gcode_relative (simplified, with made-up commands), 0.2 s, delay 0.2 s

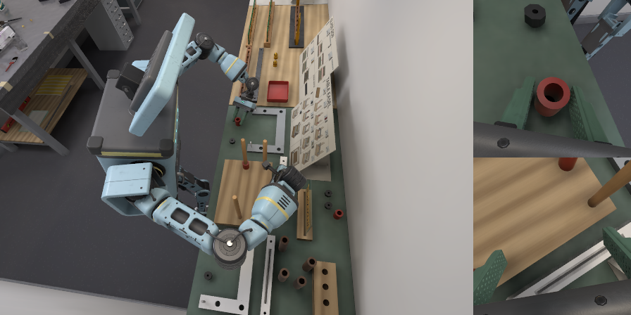R 456 -152 135, -29 40 -87, 53 82 20, 109. L 345 282 28, -47 -61 -64, -80 60 0, 39. Base. Camera 374 -602 1084, -4 52 -85, 99 -7 -9

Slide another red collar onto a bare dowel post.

T2 G91 G1 X-0.2 Y-0.1 Z3.7 A0.0 B0.0 C0.0 S0.0
